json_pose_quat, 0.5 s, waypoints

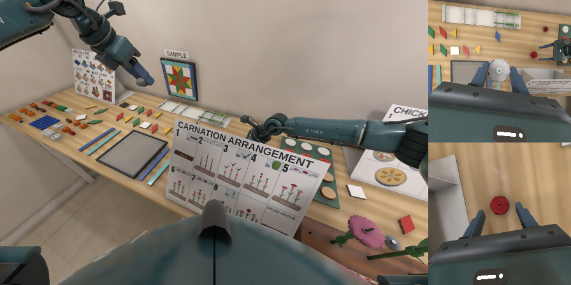R 527 -109 55, 21 46 -87, 91 -41 0, 66. L 557 215 354, 41 -28 -87, -57 -82 0, 46. Base. Head 0 46. Camera 110 0 533, 70 0 -72, 0 -100 0
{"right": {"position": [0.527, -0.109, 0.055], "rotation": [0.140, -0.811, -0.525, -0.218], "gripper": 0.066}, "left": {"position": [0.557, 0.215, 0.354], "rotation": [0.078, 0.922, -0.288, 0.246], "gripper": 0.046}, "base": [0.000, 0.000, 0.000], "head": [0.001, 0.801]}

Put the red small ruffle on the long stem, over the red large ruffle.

{"right": {"position": [0.533, -0.089, 0.018], "rotation": [0.139, -0.810, -0.525, -0.220]}, "left": {"gripper": 0.040}}
